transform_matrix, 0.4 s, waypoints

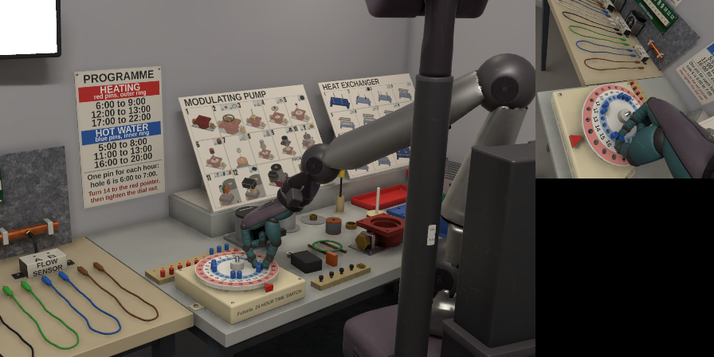R 273 290 68, 0 0 -100, 59 81 0, 0, tips 15 36 124, 16 55 125, 7 45 63, -10 43 56, -22 42 51. Base. Camera -823 703 585, 89 -35 -28, -36 -93 1
matrix: -0.810 0.586 -0.002 0.273 0.586 0.810 -0.003 0.290 0.000 -0.004 -1.000 0.068; gripper: 0.000; thumb: 0.015 0.036 0.124; index: 0.016 0.055 0.125; middle: 0.007 0.045 0.063; ring: -0.010 0.043 0.056; little: -0.022 0.042 0.051
base: 0.000 0.000 0.000

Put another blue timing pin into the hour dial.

matrix: -0.810 0.586 -0.002 0.273 0.586 0.810 -0.003 0.290 0.000 -0.004 -1.000 0.067; gripper: 0.003; thumb: 0.015 0.032 0.124; index: 0.016 0.059 0.126; little: -0.021 0.041 0.052
